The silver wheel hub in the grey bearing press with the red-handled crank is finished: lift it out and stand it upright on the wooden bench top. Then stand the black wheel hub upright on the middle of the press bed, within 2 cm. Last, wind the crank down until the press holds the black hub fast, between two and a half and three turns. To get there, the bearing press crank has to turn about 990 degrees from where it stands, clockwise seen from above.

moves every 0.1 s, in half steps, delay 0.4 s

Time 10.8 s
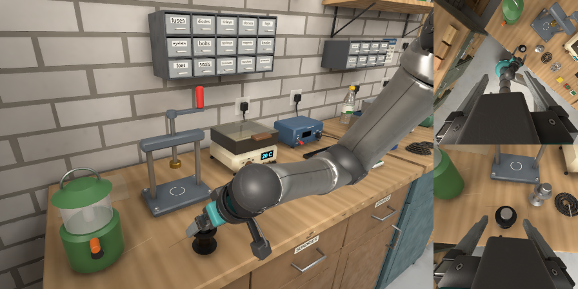C523 R495596361467576555586500551080e568561367 L486487329500600500523500597080e518442272

R494512509
hold
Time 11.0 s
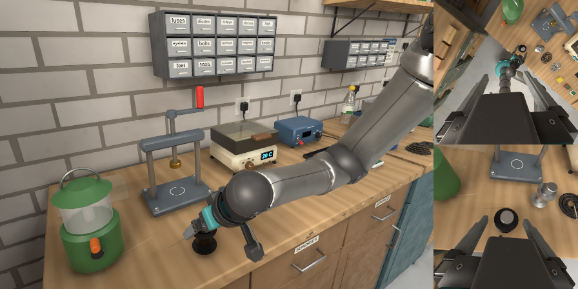C523 R493601364467576556586500551080e569560368 L486487329500600500523500597080e518442272

hold
R502500499500500500468
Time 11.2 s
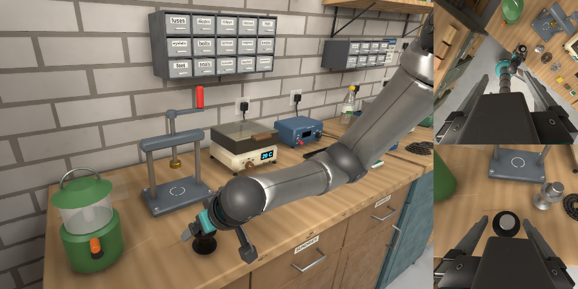C523 R491605367467576556586500551080e569560368 L486487329500600500523500597080e518442272

hold
hold
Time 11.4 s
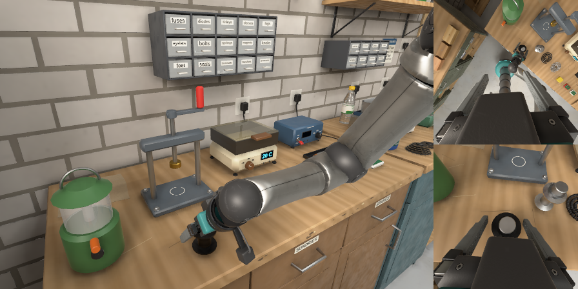C523 R490606368467576555586500551080e569560368 L486487329500600500523500597080e518442272

hold
hold
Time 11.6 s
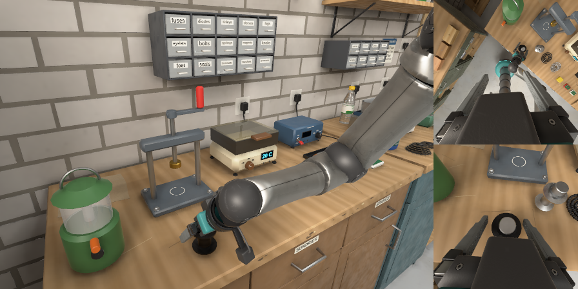C523 R490606368467576555586500551080e569560368 L486487329500600500523500597080e518442272

hold
hold
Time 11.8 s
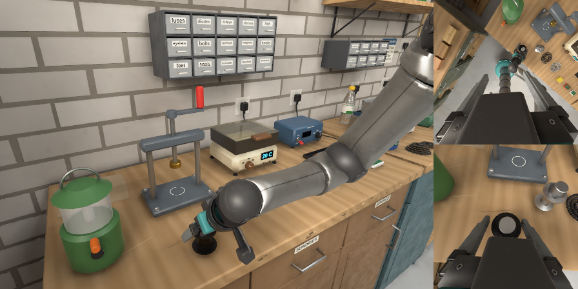C523 R490606368467576555586500551068e569560368 L486487329500600500523500597080e518442272

hold
R498488504
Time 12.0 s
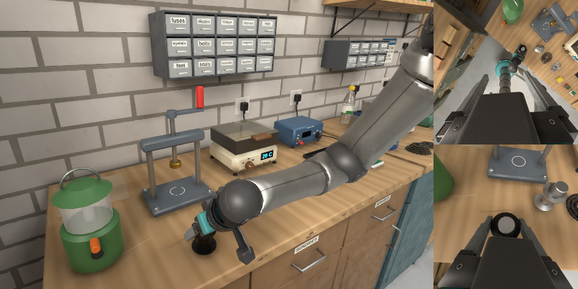C523 R490606368467576555586500551059e569560368 L486487329500600500523500597080e518442272

R495476511
R489464527e493486525
R485460545
R479466568
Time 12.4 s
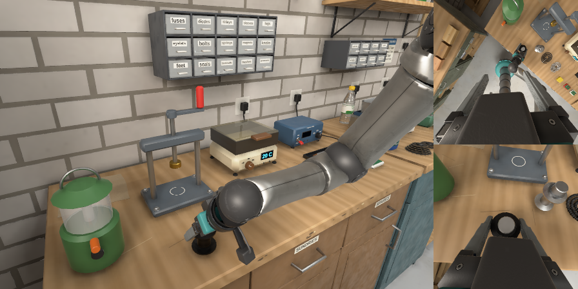C523 R490606368467577555586500551059e569560368 L486487329500600500523500597080e518442272

R473480584
R469490592
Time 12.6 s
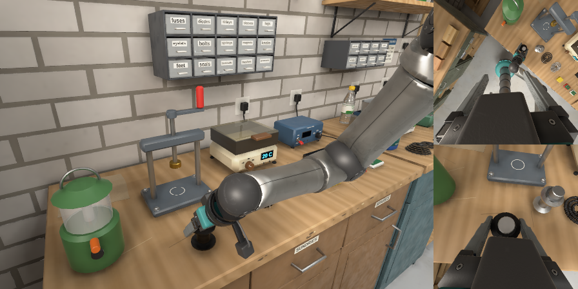C523 R490603370467577555586500551059e569560369 L486487329500600500523500597080e518442272

R468496590
R469500582
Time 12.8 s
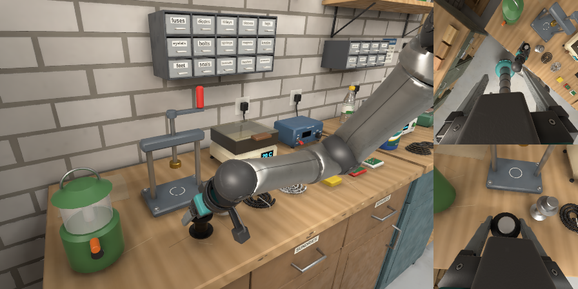C523 R488599375467577555586500551059e568558373 L486487329500600500523500597080e518442272

R472504568
R470504562e481480515
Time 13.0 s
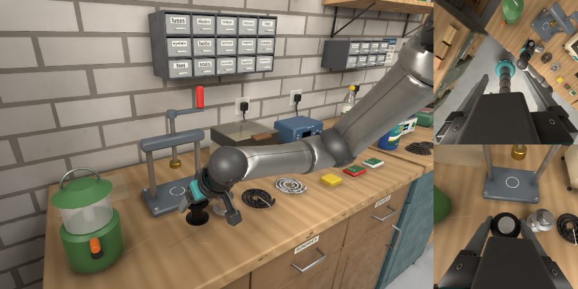C523 R485597385467577555586500551059e567555376 L486487329500600500523500597080e518442272

R471506556e477480513
R475506544
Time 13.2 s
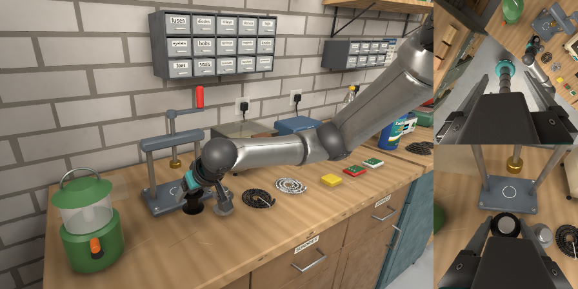C523 R481597395467577555586500551059e566553380 L486487329500600500523500597080e518442272

R482506530
R490500514
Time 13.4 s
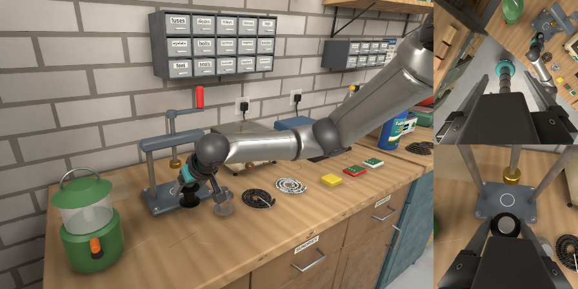C523 R478598402467577555586500551059e565551381 L486487329500600500523500597080e518442272

R498498504
hold
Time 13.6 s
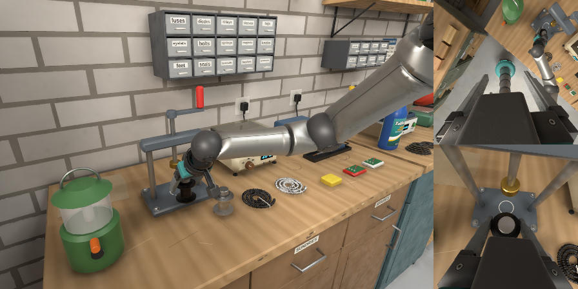C523 R475599408467576555586500551059e562549383 L486487329500600500523500597080e518442272

hold
R492502513
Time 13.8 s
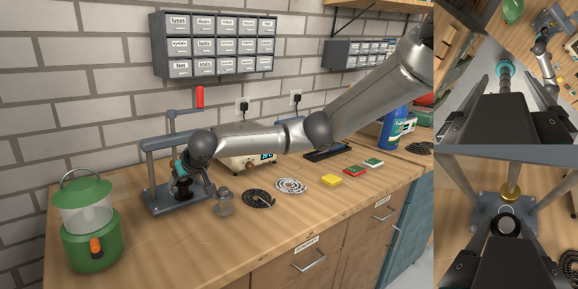C523 R473599410467576555586500551059e560548383 L486487329500600500523500597080e518442272

R485504527
R479502536
R477500538
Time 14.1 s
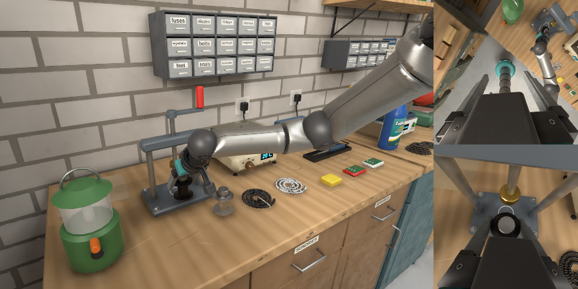C523 R473599411467576555586500551059e560548383 L486487329500600500523500597080e518442272

R478500535
R483502531
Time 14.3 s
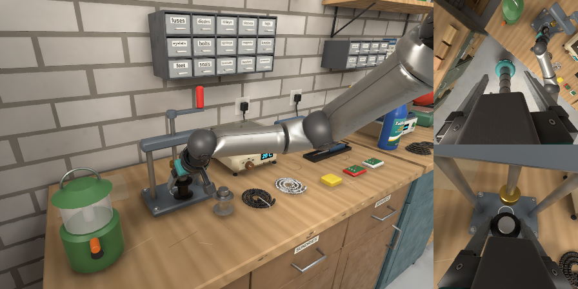C523 R473599412467576555586500551059e560547383 L486487329500600500523500597080e518442272

R488506521
R494508509
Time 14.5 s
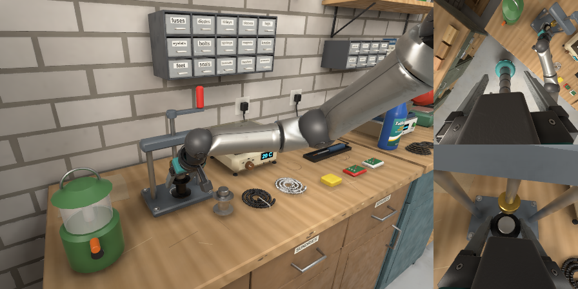C523 R470600415467577555586500551059e557546383 L486487329500600500523500597080e518442272

R498506501
hold
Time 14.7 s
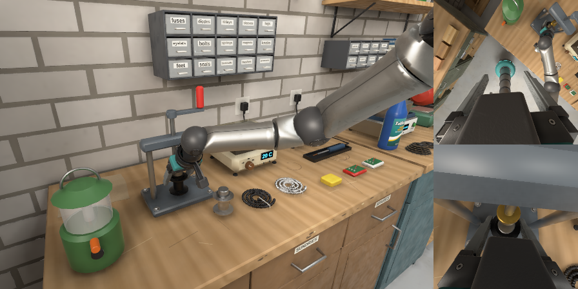C523 R468600419467577555586500551059e555545383 L486487329500600500523500597080e518442272

hold
R501504502500500500521
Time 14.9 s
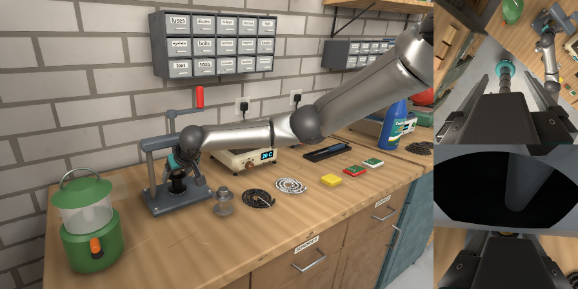C523 R466601422467577555586500551059e552544382 L486487329500600500523500597080e518442272

R501502502
hold
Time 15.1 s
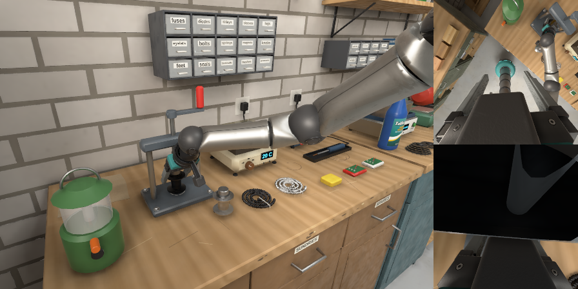C523 R466601422467576555586500551059e552544382 L486487329500600500523500597080e518442272

hold
R502500499
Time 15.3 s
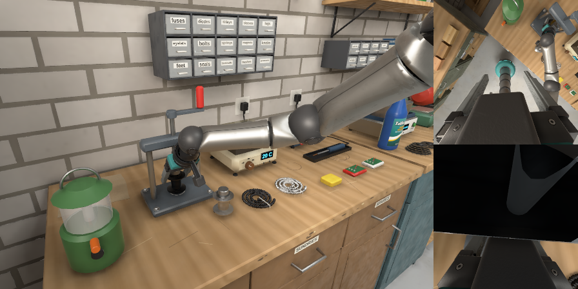C523 R466601422467576555586500551059e552544382 L486487329500600500523500597080e518442272

hold
R500500500
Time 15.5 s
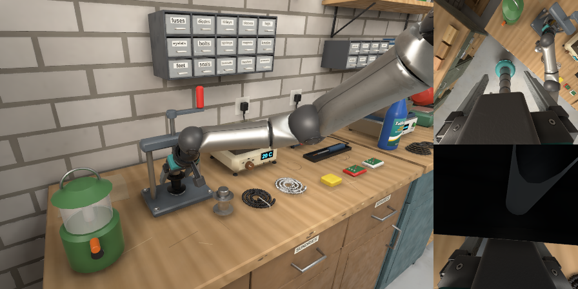C523 R466601422467576555586500551074e552544382 L486487329500600500523500597080e518442272

hold
hold
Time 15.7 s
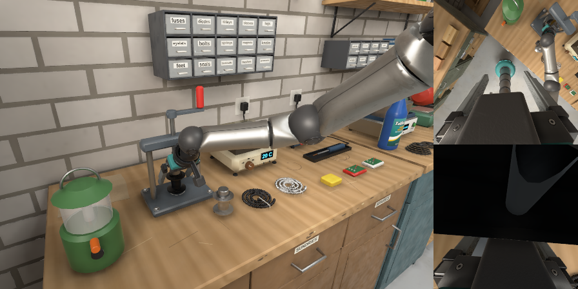C523 R466601422467576555586500551080e552544382 L486487329500600500523500597080e518442272

R505488489
R512472479
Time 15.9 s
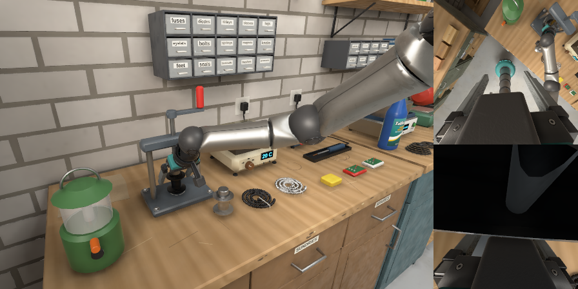C523 R466601422467576555586500551080e552544382 L486487329500600500523500597080e518442272

R522454468
R527438457
R531424454
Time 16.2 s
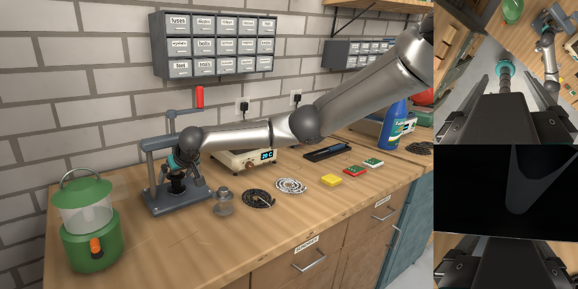C523 R466601422467576555586500551080e552544382 L486487329500600500523500597080e518442272

R536414461e524488527
R539406476501496502500
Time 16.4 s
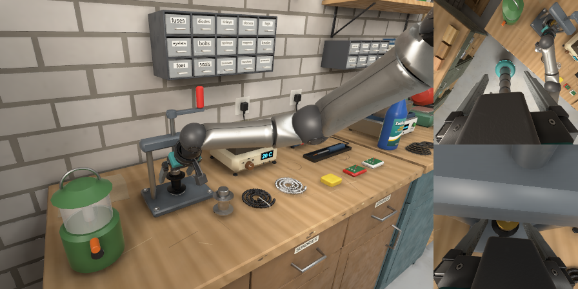C523 R468597419467576555586500551080e554544383 L486487329500600500523500597080e518442272

R538402491504490502500
R538402510505484504500
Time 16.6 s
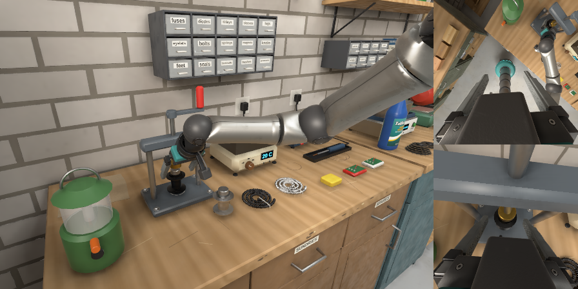C523 R471590414466576555586500552080e558545385 L486487329500600500523500597080e518442272

R536404524506480505500
R535404534506480505500
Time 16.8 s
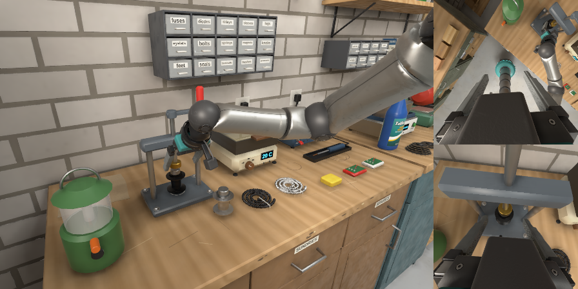C523 R475580410466576555585500552080e561544388 L486487329500600500523500597080e518442272

R533404538506480505500
R533406538508482504500e556436546
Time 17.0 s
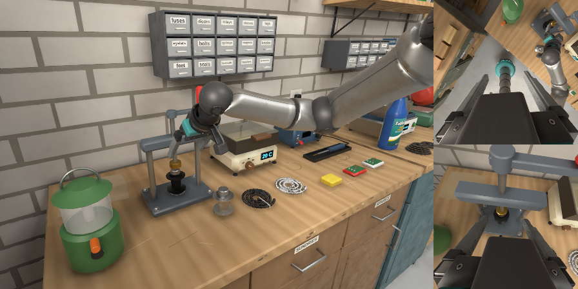C523 R480567411461574555582501557080e567540394 L486487329500600500523500597080e518442272

R532408536507482507500
R531414534506484505500
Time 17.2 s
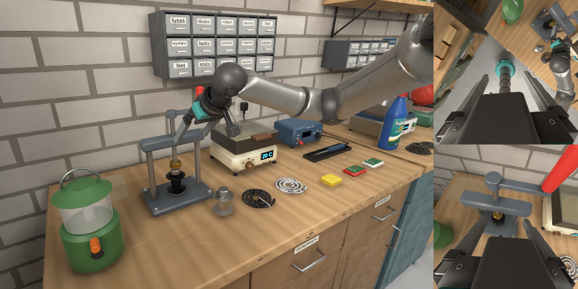C523 R483559413456572554578501562080e570538397 L486487329500600500523500597080e518442272

R528424530505484504500
R520442522505488504500
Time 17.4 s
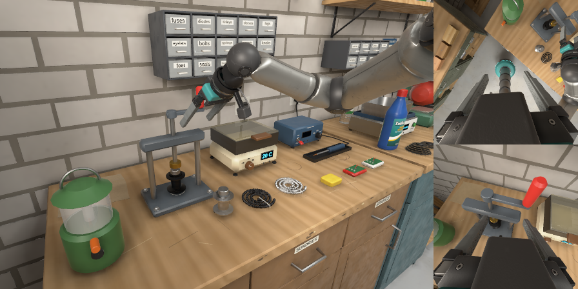C523 R487549417451570552573501568080e576532402 L486487329500600500523500597080e518442272

R513462515502492503500
R506482508
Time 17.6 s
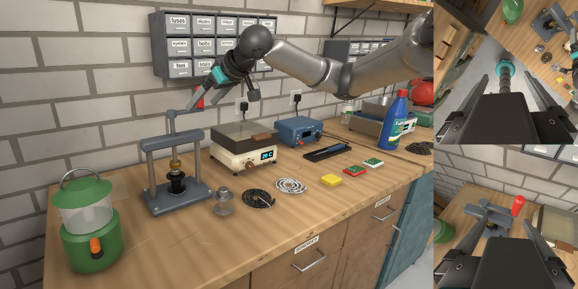C523 R490539421446567551569501572080e582524407 L486487329500600500523500597080e518442272

hold
hold
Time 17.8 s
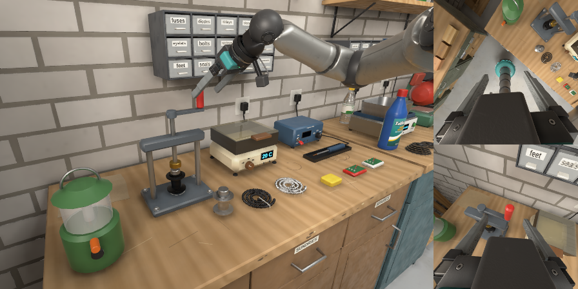C523 R493531424442565549565500576080e588517409 L486487329500600500523500597080e518442272

R492508506500500500493
R482518512500500500479
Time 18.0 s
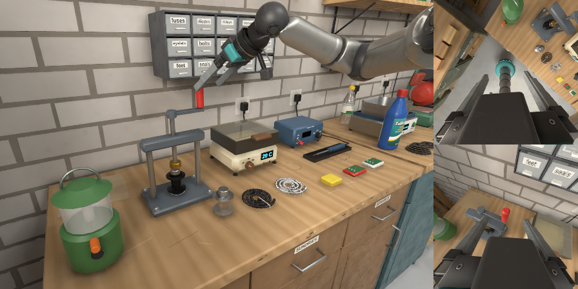C523 R494528425440564548563500578080e592513411 L486487329500600500523500597080e518442272

R473528521
R468534527502500499466
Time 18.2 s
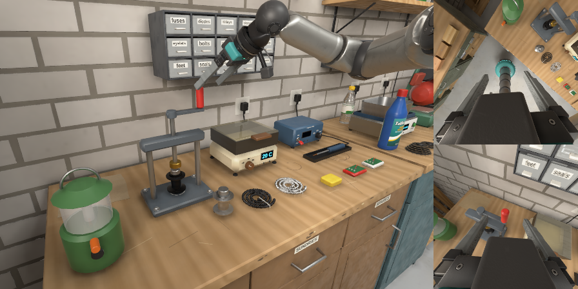C523 R494528425440564548563500578080e592513411 L486487329500600500523500597080e518442272

R463536528
R465534527501500502464
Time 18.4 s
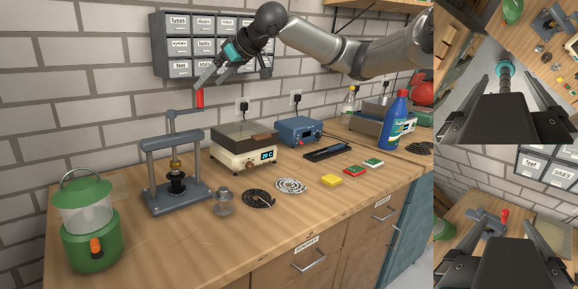C523 R493529426440564548563500578080e592513411 L486487329500600500523500597080e518442272

R471528522
R481520515
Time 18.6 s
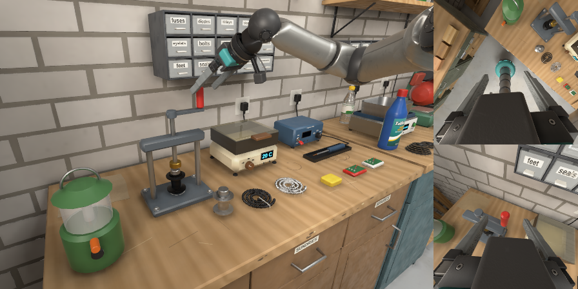C523 R490532428441565548563500578080e589515410 L486487329500600500523500597080e518442272

R491510508
hold
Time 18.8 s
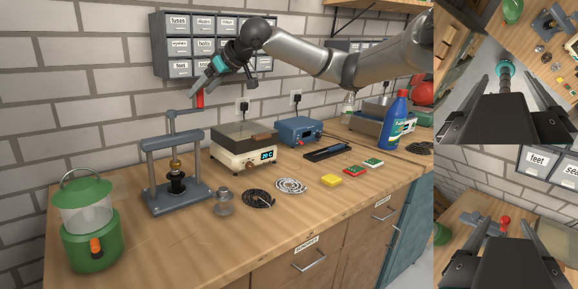C523 R486536431441565548563500578062e586519409 L486487329500600500523500597080e518442272

hold
R499500498500500500470
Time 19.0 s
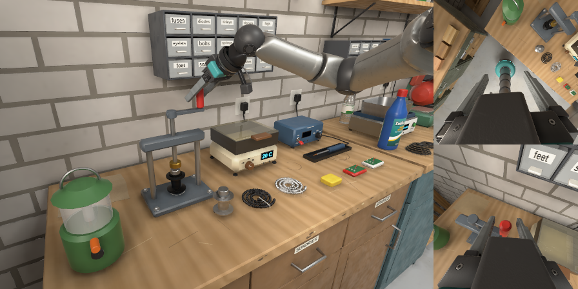C523 R483539434440564548563500578044e584521408 L486487329500600500523500597080e518442272

R500500500
hold
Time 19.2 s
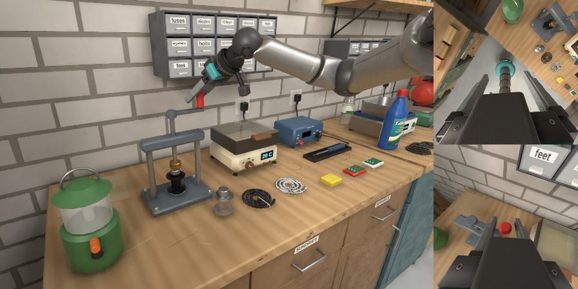C523 R483540434440564548563500578040e583522408 L486487329500600500523500597080e518442272

hold
hold
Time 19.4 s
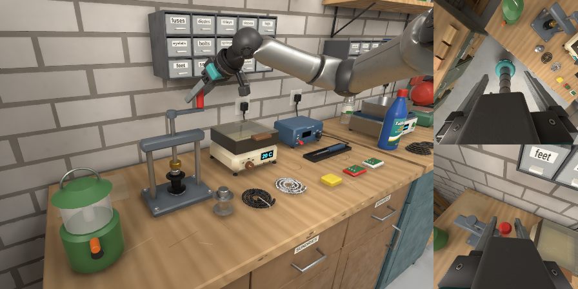C523 R483540434440564548563500578040e583522408 L486487329500600500523500597080e518442272

hold
hold
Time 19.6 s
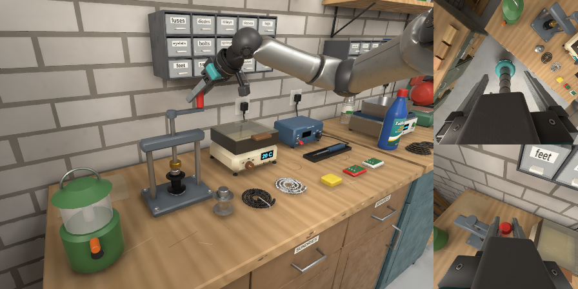C523 R483540434440564548563500578023e583522408 L486487329500600500523500597080e518442272

hold
R509500484
R518498466
R521498442
R518498424
